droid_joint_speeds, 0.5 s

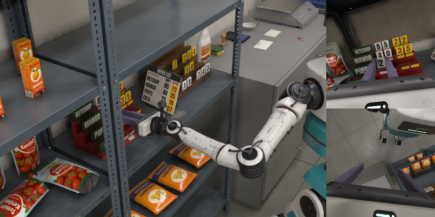R joints 161 29 -118 85 -32 109 -129, 334 -166 346, 0 0 -100, 0 100 0, 128. L joints 119 128 -116 98 14 -10 -127, 377 789 109, 83 56 -9, 55 -83 -11, 31. Torso joints 332. Base. Camera -1036 1142 1040, 79 -30 -53, -37 -93 -3

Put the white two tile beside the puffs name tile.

[0.00, 0.00, 0.00, 0.00, 0.00, 0.00, 0.00, 0.00, 0.10, -0.05, -0.09, -0.10, -0.04, 0.02, 0.01, 0.84, 0.000, 0.000, 0.000, 0.000]
